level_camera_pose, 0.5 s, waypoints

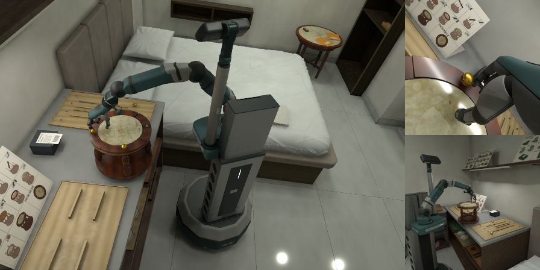R -393 1009 1002, 2 100 0, -97 2 -24, 34, tips 15 14 124, 13 83 125, 7 44 74. Base. Camera 2048, 8 71 70, 99 -11 0
R402752500502600500403502476034t500500500i500500500m500500500 B500500500

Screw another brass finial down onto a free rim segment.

R403752500502600501403502476031i502493500
